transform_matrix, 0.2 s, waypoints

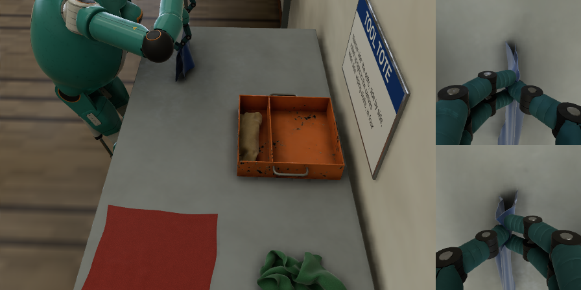R 347 -128 159, 0 -1 -100, -100 -1 0, 0, tips 0 -7 145, 12 4 146, -12 3 146. L 344 112 159, 1 -1 -100, 100 0 1, 0, tips 0 8 144, 12 -1 145, -12 -1 146. Base. Camera 546 -1487 1022, -3 70 -71, 100 4 0
right matrix: 0.007 -1.000 -0.001 0.347 -1.000 -0.007 -0.008 -0.128 0.008 0.001 -1.000 0.159; gripper: 0.000; thumb: 0.000 -0.007 0.145; index: 0.012 0.004 0.146; middle: -0.012 0.003 0.146
left matrix: 0.003 1.000 0.008 0.344 1.000 -0.003 -0.010 0.112 -0.009 0.008 -1.000 0.159; gripper: 0.000; thumb: 0.000 0.008 0.144; index: 0.012 -0.001 0.145; middle: -0.012 -0.001 0.146
base: 0.000 0.000 0.000

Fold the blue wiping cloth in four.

right matrix: 0.005 -1.000 -0.004 0.346 -1.000 -0.005 -0.012 -0.129 0.012 0.004 -1.000 0.171; thumb: 0.000 0.023 0.125; index: 0.012 -0.018 0.133; middle: -0.012 -0.019 0.133
left matrix: 0.001 1.000 0.004 0.343 1.000 -0.001 -0.006 0.114 -0.006 0.004 -1.000 0.171; thumb: 0.000 -0.020 0.126; index: 0.012 0.019 0.133; middle: -0.012 0.022 0.132
